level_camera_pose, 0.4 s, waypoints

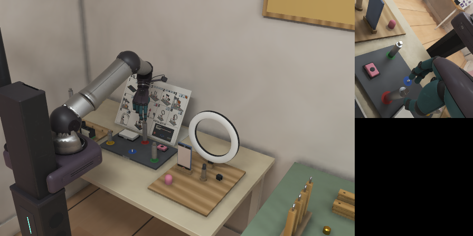R -146 869 1638, 0 100 0, -11 0 -99, 38, tips 14 20 124, 24 74 126, 6 73 125, -10 40 66, -21 39 59. Base. Camera 1781, 1 47 88, 100 -2 0
R463717659500600500489500401038t500500500i500500500m500500500r500500500l500500500 B500500500

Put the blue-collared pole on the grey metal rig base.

R441712672500600500536500407044t501497500i500503500m500503500r500501500
